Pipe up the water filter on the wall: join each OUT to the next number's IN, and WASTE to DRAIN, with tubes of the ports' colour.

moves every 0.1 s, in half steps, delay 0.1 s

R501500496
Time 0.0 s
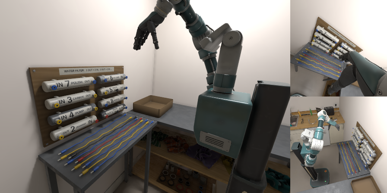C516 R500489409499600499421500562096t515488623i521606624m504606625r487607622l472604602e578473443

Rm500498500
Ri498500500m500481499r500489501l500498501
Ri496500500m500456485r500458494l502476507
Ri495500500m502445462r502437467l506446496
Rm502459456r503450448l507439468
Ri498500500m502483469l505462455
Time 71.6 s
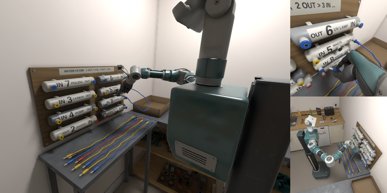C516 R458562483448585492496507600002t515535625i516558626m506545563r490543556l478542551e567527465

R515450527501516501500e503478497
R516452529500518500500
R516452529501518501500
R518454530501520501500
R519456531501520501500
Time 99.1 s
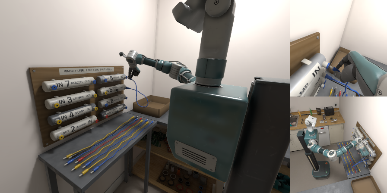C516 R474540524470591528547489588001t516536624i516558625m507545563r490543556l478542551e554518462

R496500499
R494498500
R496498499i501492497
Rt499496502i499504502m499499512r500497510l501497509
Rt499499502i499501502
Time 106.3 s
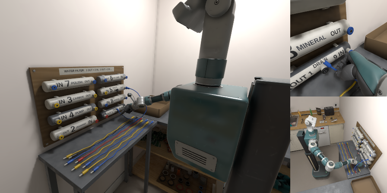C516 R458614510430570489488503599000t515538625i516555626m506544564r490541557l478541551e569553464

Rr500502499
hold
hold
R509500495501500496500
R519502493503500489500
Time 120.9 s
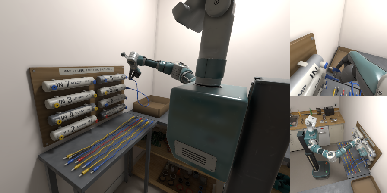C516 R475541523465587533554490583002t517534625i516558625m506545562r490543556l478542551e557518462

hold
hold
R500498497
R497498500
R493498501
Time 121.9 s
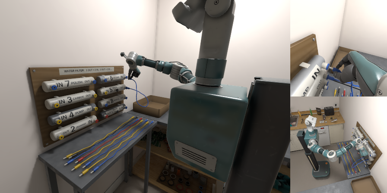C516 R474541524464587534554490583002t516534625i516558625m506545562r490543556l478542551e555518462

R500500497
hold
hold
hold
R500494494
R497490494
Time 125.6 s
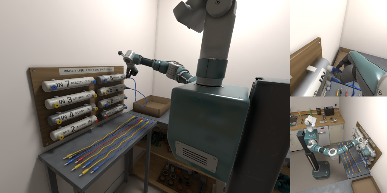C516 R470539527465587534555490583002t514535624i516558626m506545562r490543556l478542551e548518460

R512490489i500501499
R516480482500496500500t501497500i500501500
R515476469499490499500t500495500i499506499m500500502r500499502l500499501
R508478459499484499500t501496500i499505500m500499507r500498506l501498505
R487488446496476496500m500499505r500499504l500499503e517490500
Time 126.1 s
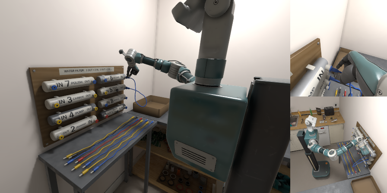C516 R472535522463588531550490586009t514530624i515563625m506545564r490543557l478541552e554517462

R469500433494472494500m500497505r500497504l500498505
R456514420496468493500m500498504r500498504l500499504
R454530414494464494500m500499504r500499505
R455542416494462497500
R461550419494462500500m500501502l501500501e510522507
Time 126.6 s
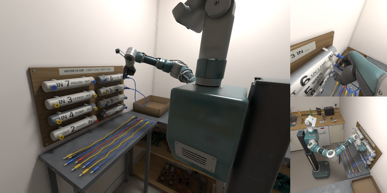C516 R463538505461590518527492596010t514528624i515565626m507542571r490540564l478539558e555517462

R466558422496462501500e515520507
R469564424494462503500
R469566424493462504500m500501501
R470568426494462506500
R472570427494464506500m499501501
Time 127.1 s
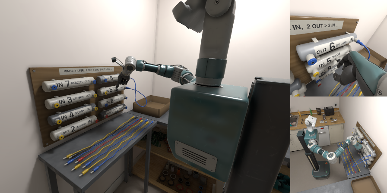C516 R452555482456590497488497599011t514528624i515565626m507543573r490540566l479539559e558526464

R470570426493464504500
R469570424494462503500e493530501
R467572426494462503500
R467572426494464503500
R466570427496464504500
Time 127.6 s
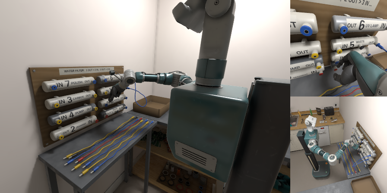C516 R443575463458588478455501590011t514528624i515565626m506543574r490540566l479539559e556535464

R465568426496464504500
R463568424496464504500e468530492
R462568423497464503500
R462566423497464503500
R463566424496464501500
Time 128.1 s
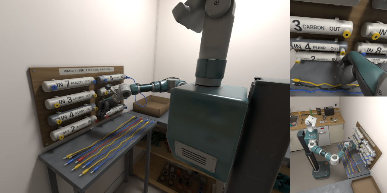C516 R434592445465586463431502572011t514528624i515565626m506543574r490540566l479539559e549542463

R465560429496466501500
R470550437499470501500e455524479
R474538447499476501500e459514481
R481526457499480501500
R489518466500484500500
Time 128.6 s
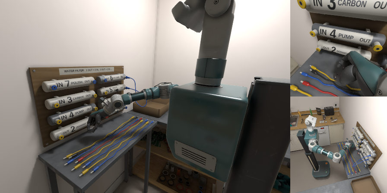C516 R425607427477585452413504548011t514528624i515565626m506543574r490540566l479539559e537549458

R495508480500492500500
hold
hold
hold
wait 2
B498504500
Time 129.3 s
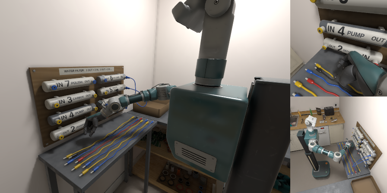C516 R424610423481584450409504542011t514528624i515565626m506543574r490540566l479539559e534551456

B493515500
B487530500
B482542500
B480547501
B481543501
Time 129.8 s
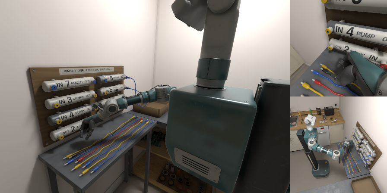C516 R421610412480584450409504542011t514528624i515565626m506543574r490540566l479539559e531551445

B486532500
Ri501500500 B493515500
hold
Ri499500500
Ri499500500
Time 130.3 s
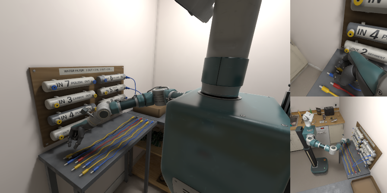C516 R416610396481585450409504542011t514528624i516565626m506544574r490540566l479539559e527551429

hold
hold
hold
hold
hold
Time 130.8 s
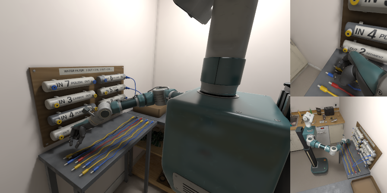C516 R417609397481585450409504542011t514528624i515566626m506544574r490540566l479539559e527551430

R499514490501504501500
R496530479501508501500
R494546470500512503500
R494552470501514504500
R496554476503510503500
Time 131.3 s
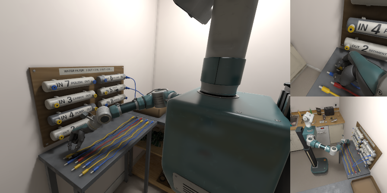C516 R416615394477584452412503547011t514528624i515566626m506544574r490540566l479539559e525555429

R497548483503506503500
R499538490501504501500
R500528494
R500514497
hold
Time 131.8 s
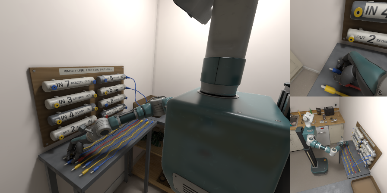C516 R415627390473585454414500552011t515528624i515566626m506544574r490540566l479539559e525565425

hold
Rt500504500i500495500
hold
Rt500504500i501494500
Rt500504500i501493499
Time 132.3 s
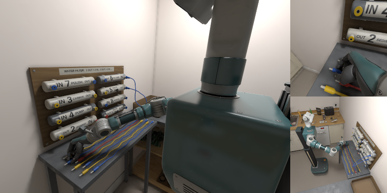C516 R414627391472585454414500552007t515531624i515562626m506544574r490540566l479539559e524565425

Ri501494500
Rt500501500i500498500
Rt499504499i500494498r500500499
Rt500510496i501489495m501500497r500500497l500500498
Rt501515495i503485494
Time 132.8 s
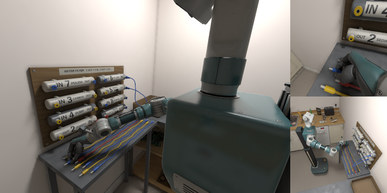C516 R414627391473585454414500552003t516533624i516557626m506544574r490540566l479539559e525565425

Ri502487495m500500497r500500497l501500497
Ri502487495m500500497r500500497
Rm500500497r500500497l501500498
Rm500500497r500500497l500500498
hold
Rt500515495m500500497r500501497l500500498
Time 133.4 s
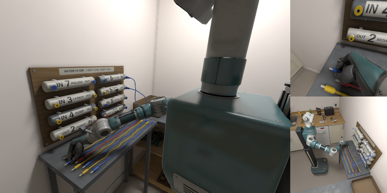C516 R415627390473585454414500552002t516533624i516556625m506544568r490540560l479539555e524565425

hold
Rm500500497r500501498l500501498
hold
Rm500501498r499501498
hold
Rr500501499l500501499
R500500497
R500496497
R500494497m500500499r499501499
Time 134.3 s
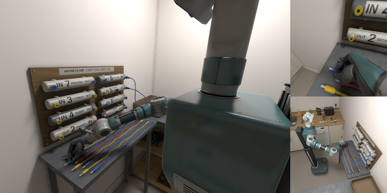C516 R415627390473585454414501552002t516534624i516557625m507545563r490542556l478541551e524565425

Rt501513496i502489496
Rt501508498i501493498
Rt501506498i501495498r500501500
Rm500500501r500500501
Ri501494498l500500501
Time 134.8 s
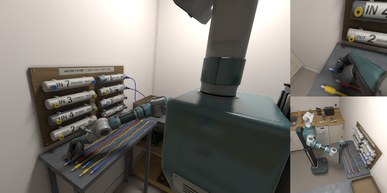C516 R414627390473585454414500552003t515533624i516557625m507545563r490543556l478541551e525565425

hold
R501500499
R503500500
hold
hold
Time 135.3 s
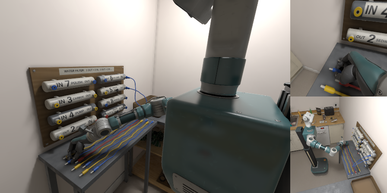C516 R415627391473585454414500552003t515534624i516558625m507545564r490542557l478541552e525565425

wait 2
R501498499t501510498i501490497l501500500
Rt502512497i502488496
R501496499l501500499
R500490497t501512496i502488496m500500499r500501499l500500499e497488503
R500484497
R501476499500502500500t501512496
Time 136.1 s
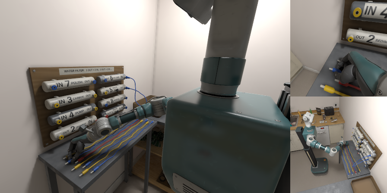C516 R415626391473585454414500552002t515534624i516557625m507545563r490543557l478541551e525564426

R503468500500506500500
R504460504499510499500
R507458507497514497500
R510456513497518497500
R511454520497520497500e511480512
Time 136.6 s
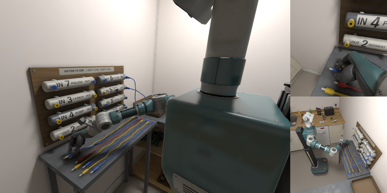C516 R416617392470584455418502558002t515534624i516557625m507545563r490543556l478541551e527561428

R515450527496522496500e514474514
R516448531496522496500e517474514
R518450533494524497500e518480513
R518450533494524497500e518478513
R518450533494524497500e514474512
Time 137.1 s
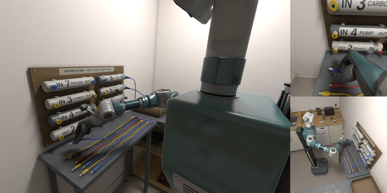C516 R419604400463583458432506573002t515534624i516557625m507545563r490543556l478541551e531555431

R516450531494526497500
R516452531496526496500
R516454531496524496500
R515456530496524496500
R515456530494526497500
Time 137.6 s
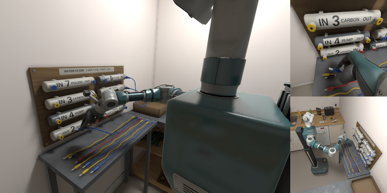C516 R424591410456582464451512586002t515534624i516557625m507545563r490543556l478541551e535549434

R515458527496526499500
R514458526497524497500
R514458526497524497500
R514458526496526496500
R514458526497526497500e499470501
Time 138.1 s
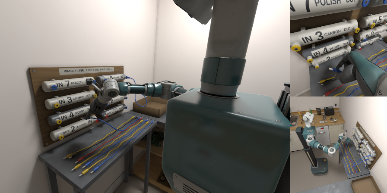C516 R427580418450582471473517595002t515535624i516557625m507545563r490543556l478541551e536544435

R514458526497526497500e497472500
R514458529497526497500e497476500
R514456529496524499500
R515456530497524497500
R515454530497526497500
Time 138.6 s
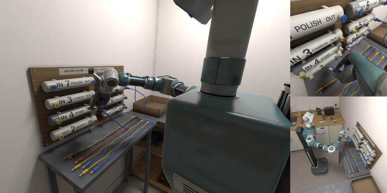C516 R431569427446582480496521598002t515535624i516558625m507545563r490543556l478541551e536537435

R515454530499526499500t503512496
R514452531499526499500
R515450533499526499500
R515450536499526499500
R515450536499526499500
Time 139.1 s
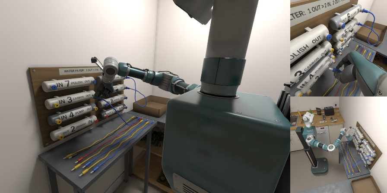C516 R435556437444582492520523595002t515535624i516558625m507545563r490543556l478541551e535531434

R512450536500526500500
R509454533500524500500e490472493
R506460530500522500500e489472491
R504468527500520500500
R500476523500518500500
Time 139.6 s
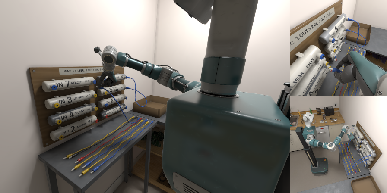C516 R438543448443582505543525587002t515535624i516558625m507545563r490543556l478541551e531523432

R491482517500516500500
R486488511500512500500
R483494508500508500500
R484498507500506500500
R491498503500504500500
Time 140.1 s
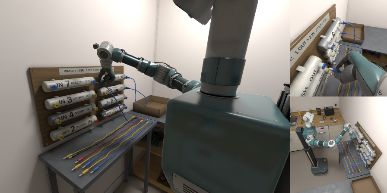C516 R435540453444582510552525581002t515535624i516558625m507545563r490543556l478541551e526521429

hold
R500498497
hold
hold
hold
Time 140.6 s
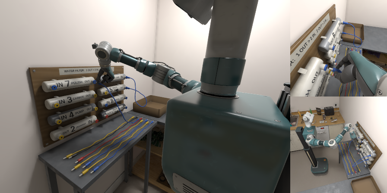C516 R434540454444582511553525581002t515535624i516558625m507545563r490543556l478541551e525521429

R499498499
R496498501
R494498500
R496500499
hold
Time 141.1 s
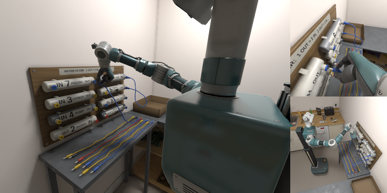C516 R434540454444582511553525581002t515535624i516558625m507545563r490543556l478541551e524521428

hold
hold
R497498497
R494498500
R494498500
R497498500
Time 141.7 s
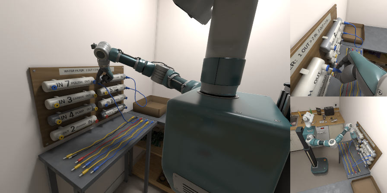C516 R432540455444582511553525581002t515535624i516558625m507545563r490543556l478541551e523521428

Rt503513496i502486495
Rt504515495i503483493
Rt504518494i504480492
Rt504521492i504478490
R497500497t505523490i503475488
